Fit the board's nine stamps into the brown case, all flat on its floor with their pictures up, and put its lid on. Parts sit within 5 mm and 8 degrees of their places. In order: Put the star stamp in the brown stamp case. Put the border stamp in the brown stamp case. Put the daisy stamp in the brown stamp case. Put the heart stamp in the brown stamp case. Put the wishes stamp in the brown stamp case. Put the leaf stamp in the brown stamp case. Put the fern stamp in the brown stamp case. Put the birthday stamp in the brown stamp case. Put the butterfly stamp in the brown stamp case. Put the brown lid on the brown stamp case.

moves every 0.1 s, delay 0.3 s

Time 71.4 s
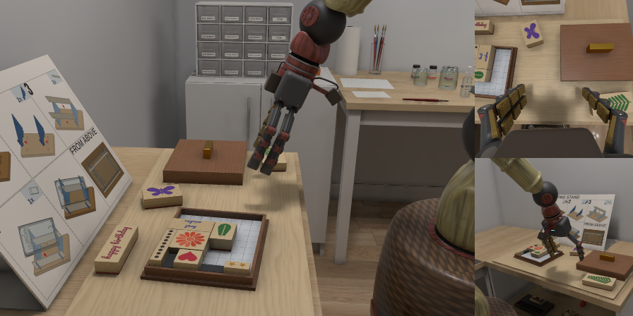C521 R513586474462592499501501600119e608452439

R514506548501498499500
R512510540502498499500
R509513526
R505512514
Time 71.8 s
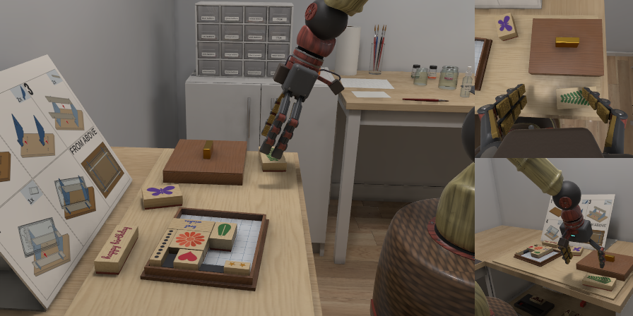C521 R518587496462593498497501600119e602453445

R502509504501500500500
R501505500
R501502499
hold
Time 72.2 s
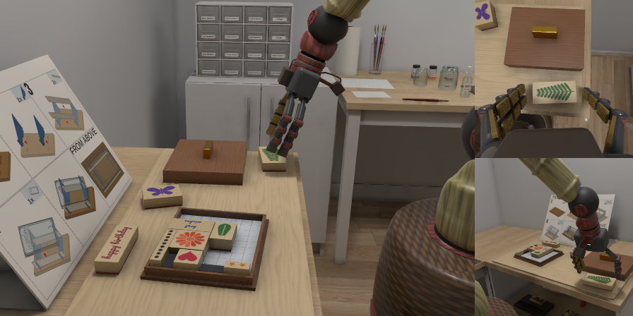C521 R521591508463593498495500600119e597455453

hold
hold
hold
hold
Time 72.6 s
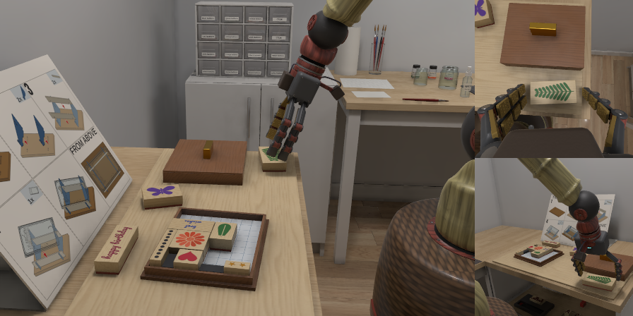C521 R521593509463593498495500600119e596456454

hold
R501499498
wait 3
R501501499
R501504499
R501507499
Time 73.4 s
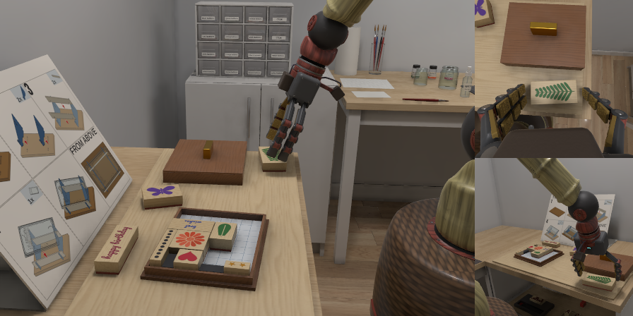C521 R522593508463593498495500600119e596456453

R501507499500500500483
R501506499
R501503500
hold
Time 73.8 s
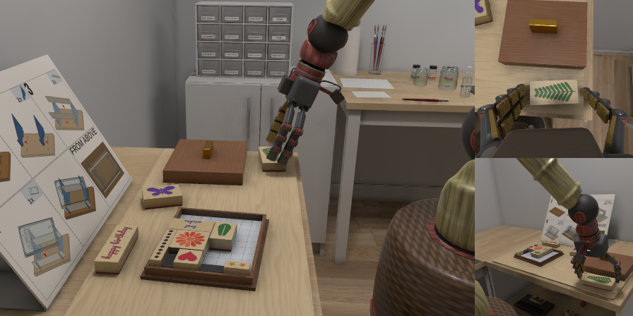C521 R522596508463593498495500600119e595456454

hold
R501499499
hold
hold
